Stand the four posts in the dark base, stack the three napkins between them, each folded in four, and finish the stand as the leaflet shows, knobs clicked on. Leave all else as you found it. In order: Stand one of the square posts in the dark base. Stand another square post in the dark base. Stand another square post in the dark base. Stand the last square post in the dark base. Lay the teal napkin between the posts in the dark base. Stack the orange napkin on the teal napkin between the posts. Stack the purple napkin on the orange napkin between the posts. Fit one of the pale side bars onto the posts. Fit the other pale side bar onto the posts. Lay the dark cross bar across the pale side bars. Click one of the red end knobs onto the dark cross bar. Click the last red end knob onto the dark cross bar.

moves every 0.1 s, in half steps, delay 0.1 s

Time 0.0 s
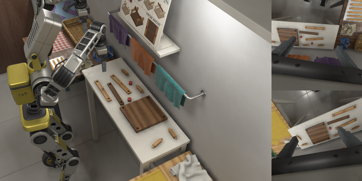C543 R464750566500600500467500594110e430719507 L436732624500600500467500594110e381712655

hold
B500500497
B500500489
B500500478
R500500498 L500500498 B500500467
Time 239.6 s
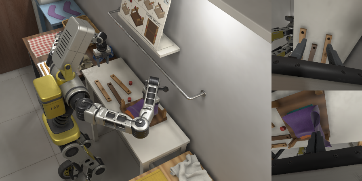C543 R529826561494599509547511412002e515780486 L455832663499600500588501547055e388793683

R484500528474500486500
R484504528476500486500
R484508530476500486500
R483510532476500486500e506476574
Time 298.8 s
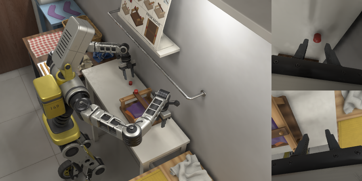C543 R545827529500600500547500412046e505773468 L501852650516594470588500547046e421803675

hold
L500504498
L503510496498500498500
L503516494494500497500
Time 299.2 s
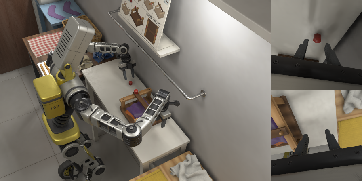C543 R545827529500600500547500412046e505773468 L501853650517594470588500547046e420803674

L503520494492500497500
L505522493493500495500
L505526491493500495500
L505524491492500497500
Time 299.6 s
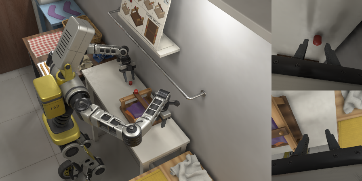C543 R545827529500600500547500412046e505773468 L502857649519592465588500548046e420806674

L503522492492500497500
L505516497
L503512496496500497500
hold
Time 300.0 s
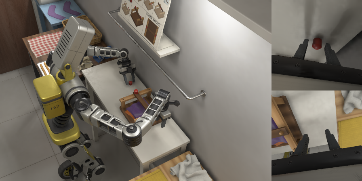C543 R545827529500600500547500412046e505773468 L503861647521590461588500547046e419809673

hold
hold
hold
L500500500500500500460
L500500500500500500460
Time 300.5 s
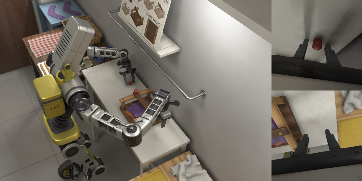C543 R545827529500600500547500412046e505773468 L503862647522589460588500547046e419809672

L500500500500500500471
hold
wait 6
L500494500
L500488500
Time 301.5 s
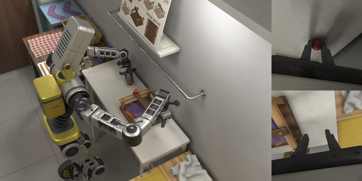C543 R545827529500600500547500412046e505773468 L503862647522589460588500547025e419809672

L500478500
L500470498e501482508
L501460496
L501450492
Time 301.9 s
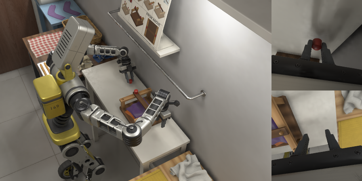C543 R545827529500600500547500412046e505773468 L503856647522589460588500548025e419807673

L505438480
L511430467
L515428452
L516430442
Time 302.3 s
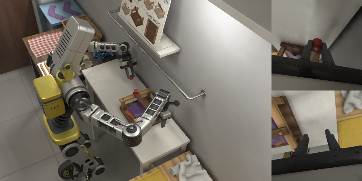C543 R545827529500600500547500411046e505773468 L505843642522589460588500548025e421803674

L517440438
L517452438
L520462434
L520468430e539484479
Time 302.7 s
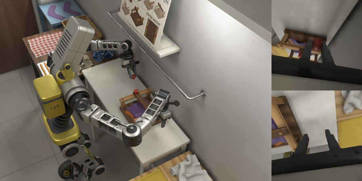C543 R545827529500600500547500412046e505773468 L508830628522589460588500548025e429798672

L521472424e542482476
L522476420
L524482419
L526488419
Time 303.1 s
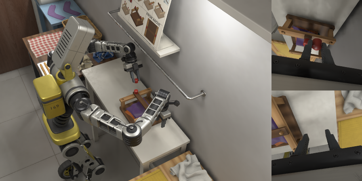C543 R545827529500600500547500412046e505773468 L513825611521589460588500547025e438795666

L526492421
L528496421
L530500417
L534502416
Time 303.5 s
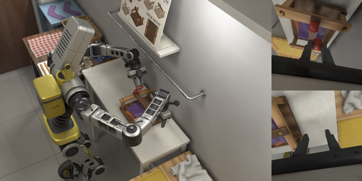C543 R545827529500600500547500412046e505773468 L519823594521589460588500547025e448794656

L534502416
L534502416e540486435
L532504422
L530504430
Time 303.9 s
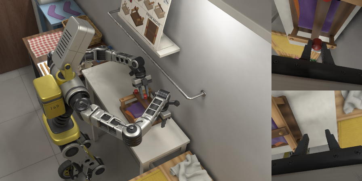C543 R545827529500600500547500412046e505773468 L526824575521589460588500547025e458792642

L527504439
L524506449
L522508457
L520510460
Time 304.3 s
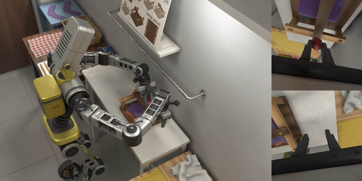C543 R545827529500600500547500412046e505773468 L532825562521589460588500547025e463790629

L514512470
L511514479
L508514489
L503514496
